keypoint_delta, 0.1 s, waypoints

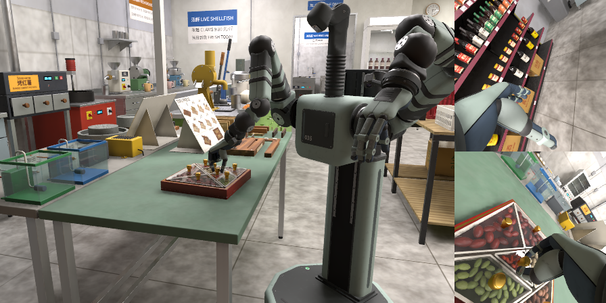R -36 352 1194, -2 100 0, -88 -1 47, 12, tips 13 23 104, 13 56 106, 6 38 52, -8 36 46. L 263 148 615, -1 100 0, 77 1 64, 81, tips 13 10 103, 18 -89 104, 3 -89 105, -11 -90 102. Base. Camera 411, 0 23 97, 100 0 0

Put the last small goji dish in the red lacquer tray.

R500500500504500498495500501t500498500i500503500m500499501r500499501 L500500500 B500500501
